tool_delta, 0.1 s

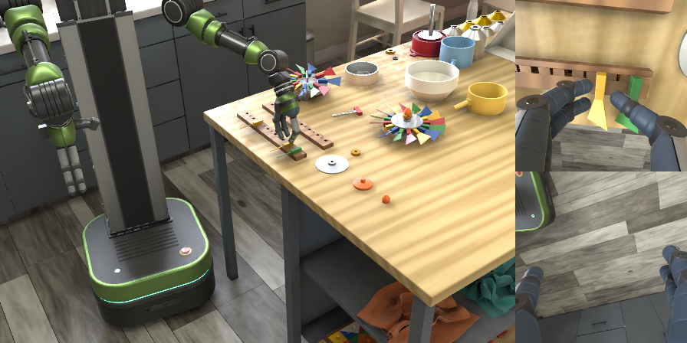R -480 765 1156, 0 100 0, 35 0 -94, 126, tips 0 -75 146, 12 74 147, -12 74 147. L 38 955 1581, -2 100 3, 53 3 -85, 19, tips 0 19 145, 12 -18 147, -12 -18 147. Base. Camera 1810, -3 56 82, 100 6 0

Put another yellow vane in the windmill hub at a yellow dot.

R500500500 L501498512500500499499t500500500i500500500m500500500 B500500500
